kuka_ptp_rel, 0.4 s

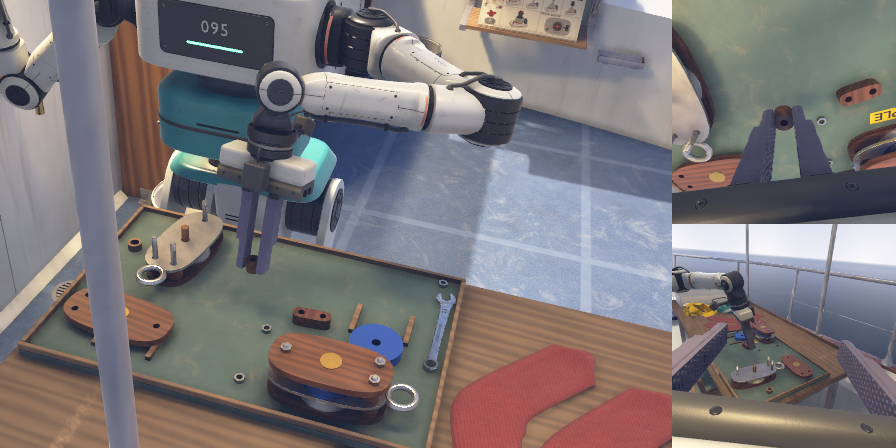R joints -4 41 80 137 -45 89 -5, 252 -279 332, 60 80 -7, 79 -60 -7, 128. L joints 94 50 -84 120 -97 90 -118, 450 183 79, 26 -3 -97, 13 99 1, 21. Torso joints 295. Base. Camera 1278 471 770, -80 -17 -58, -26 96 8

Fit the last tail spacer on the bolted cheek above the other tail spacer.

R: PTP_REL {A1 -0.12, A2 -0.76, A3 -0.05, A4 0.20, A5 -0.11, A6 0.37, A7 -0.43}
L: PTP_REL {A1 0.14, A2 -3.87, A3 3.11, A4 6.43, A5 3.53, A6 0.19, A7 -4.54}
L: GRIP(10.7)
SET_torso({t1 3.3})
